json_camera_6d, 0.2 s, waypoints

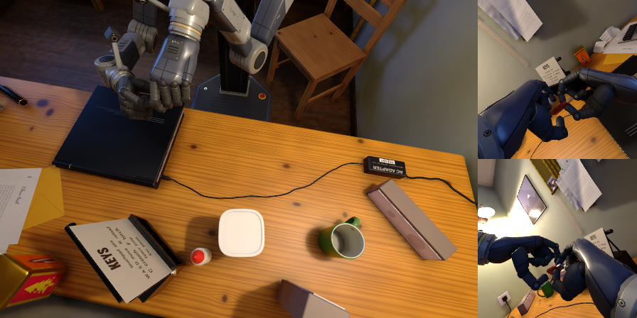R -162 -128 490, 96 26 -5, -20 59 -78, 0, tips 18 34 106, 19 54 108, 6 44 64, -10 41 57, -22 41 52. L -149 -123 494, -11 61 79, 30 -73 61, 21, tips 17 -22 107, 17 -72 108, 7 -44 74, -10 -40 64, -22 -39 59. Base. Camera 631, 3 -39 -92
{"right": {"position": [-0.162, -0.128, 0.490], "rotation": [0.173, -0.766, -0.619, -0.197, 0.589, -0.784], "gripper": 0.000, "thumb": [0.018, 0.034, 0.106], "index": [0.019, 0.054, 0.108], "middle": [0.006, 0.044, 0.064], "ring": [-0.010, 0.041, 0.057], "little": [-0.022, 0.041, 0.052]}, "left": {"position": [-0.149, -0.123, 0.494], "rotation": [-0.947, -0.305, 0.100, 0.301, -0.735, 0.608], "gripper": 0.021, "thumb": [0.017, -0.022, 0.107], "index": [0.017, -0.072, 0.108], "middle": [0.007, -0.044, 0.074], "ring": [-0.010, -0.040, 0.064], "little": [-0.022, -0.039, 0.059]}, "base": [0.000, 0.000, 0.000]}

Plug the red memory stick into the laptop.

{"right": {"position": [-0.162, -0.128, 0.490], "rotation": [0.110, -0.576, -0.810, -0.240, 0.775, -0.584], "gripper": 0.000, "thumb": [0.019, 0.043, 0.102], "index": [0.021, 0.044, 0.102], "middle": [0.006, 0.045, 0.063], "ring": [-0.010, 0.041, 0.057], "little": [-0.021, 0.041, 0.052]}, "left": {"position": [-0.149, -0.123, 0.494], "rotation": [-0.947, -0.305, 0.100, 0.301, -0.735, 0.608], "gripper": 0.021, "thumb": [0.017, -0.022, 0.108], "index": [0.017, -0.071, 0.108], "middle": [0.007, -0.044, 0.074], "ring": [-0.010, -0.040, 0.066], "little": [-0.021, -0.039, 0.060]}, "base": [0.000, 0.000, 0.000]}
